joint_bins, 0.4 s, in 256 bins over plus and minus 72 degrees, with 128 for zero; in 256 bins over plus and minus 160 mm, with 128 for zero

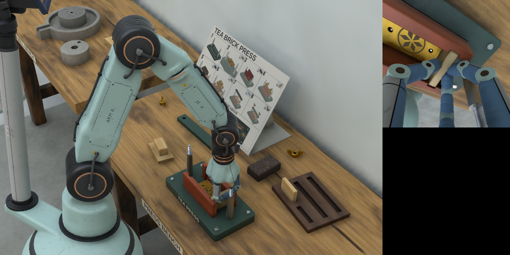R joints 45 11 131 14 32 56, 232 -247 884, 1 1 -100, -39 -92 -1, 6, tips 0 -17 146, 6 6 143, -7 6 143. Torso joints 227. Base. Camera -746 -792 2060, 64 43 -63, 55 -84 -1

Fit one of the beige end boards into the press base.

128 127 128 127 130 128 50 128 106 134 142 139 132 115 139 132 128 128 128 128
